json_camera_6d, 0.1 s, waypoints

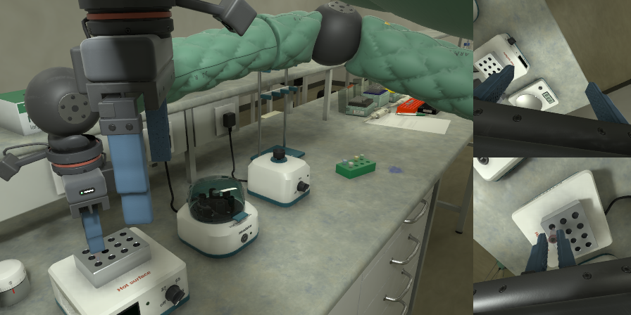R -211 123 533, 3 92 38, -49 -32 81, 15. L -77 15 324, 3 92 39, 6 38 -92, 110. Camera 465, -3 -92 -39
{"right": {"position": [-0.211, 0.123, 0.533], "rotation": [-0.868, 0.214, -0.447, -0.495, -0.321, 0.807], "gripper": 0.015}, "left": {"position": [-0.077, 0.015, 0.324], "rotation": [0.998, -0.046, 0.041, 0.055, 0.384, -0.922], "gripper": 0.110}}

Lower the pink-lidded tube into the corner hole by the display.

{"right": {"position": [-0.210, 0.147, 0.542], "rotation": [-0.864, 0.216, -0.455, -0.502, -0.317, 0.804], "gripper": 0.012}, "left": {"position": [-0.078, 0.015, 0.325], "rotation": [0.998, -0.046, 0.041, 0.055, 0.384, -0.922], "gripper": 0.110}}
